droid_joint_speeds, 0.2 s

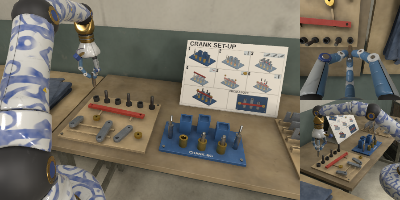R joints -25 49 -16 57 12 76 -49, 633 174 135, 0 0 -100, 50 87 0, 11, tips 0 -13 146, 11 6 146, -12 7 146. Torso joints 512. Base. Camera -106 -269 537, 81 20 -54, 24 -97 0

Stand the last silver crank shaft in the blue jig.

[0.01, -0.25, -0.19, -0.08, 0.07, 0.36, -0.13, 1.00, 0.000, 0.000, 0.000, 0.000, 0.000, 0.000, 0.000, 0.000, 0.000, -0.001, 0.000, 0.000, 0.00]
